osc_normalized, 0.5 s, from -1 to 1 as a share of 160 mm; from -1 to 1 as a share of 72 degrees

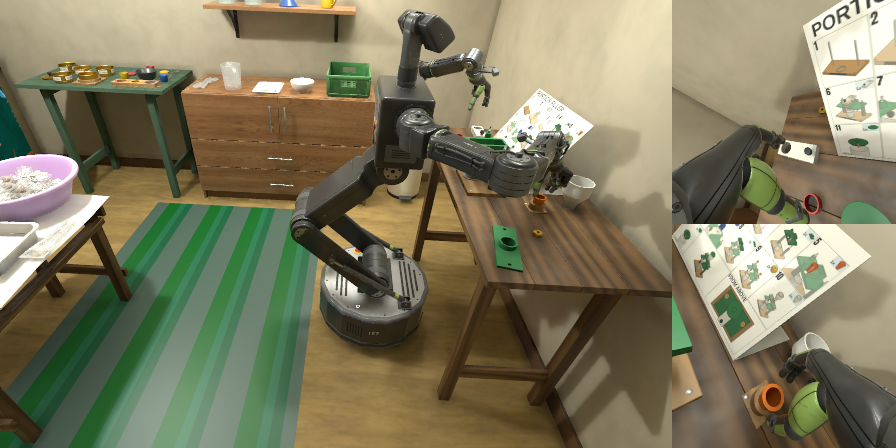R 499 -177 875, -1 1 -100, 86 51 0, 53, tips 15 13 125, 23 81 125, 6 81 125, -10 40 66, -21 39 60. L 402 376 971, -2 -1 -100, -77 -64 2, 96, tips 15 8 124, 23 -102 125, 6 -102 125, -10 -40 66, -21 -39 59. Base. Camera -157 -1244 1476, -2 80 -60, 100 5 3

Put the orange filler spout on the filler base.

[0.001, -0.002, -0.007, 0.001, -0.004, -0.005, -0.11, 0.000, 0.000, 0.000, 0.000, 0.000, 0.000, 0.000, 0.000, 0.000, 0.000, 0.000, 0.000, 0.000, 0.000, 0.000, 0.310, 0.282, -0.420, 0.003, 0.000, 0.473, -0.99, 0.000, 0.000, 0.000, 0.000, 0.000, 0.000, 0.000, 0.000, 0.000, 0.000, 0.000, 0.000, 0.000, 0.000, 0.000, 0.000, 0.000, 0.000]
